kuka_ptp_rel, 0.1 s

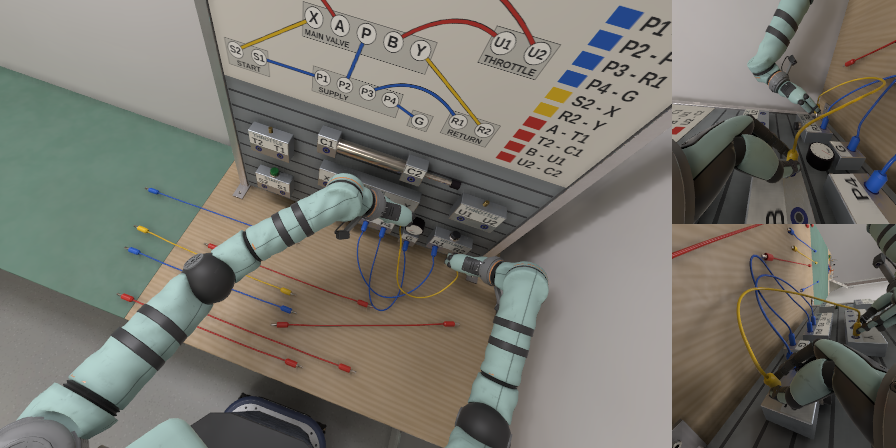R joints 58 38 1 63 97 -98 -69, 684 -311 91, 57 -5 -82, 1 100 -5, 2, tips 11 29 104, 17 48 105, 6 38 53. L joints 89 11 -36 50 88 -57 -47, 685 -135 196, 58 -24 -78, 6 97 -24, 2, tips 14 -29 105, 13 -49 107, 6 -38 53. Torso joints 182. Base. Camera 256 -41 809, 50 7 -86, 31 -94 11

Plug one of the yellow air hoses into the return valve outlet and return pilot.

R: PTP_REL {A1 0.03, A2 -0.01, A3 -0.01, A4 -0.08, A5 -0.02, A6 0.02, A7 -0.05}
R: GRIP(0.0)
L: PTP_REL {A1 0.02, A2 -0.03, A3 0.02, A4 -0.10, A5 0.03, A6 0.01, A7 -0.08}
L: GRIP(0.0)
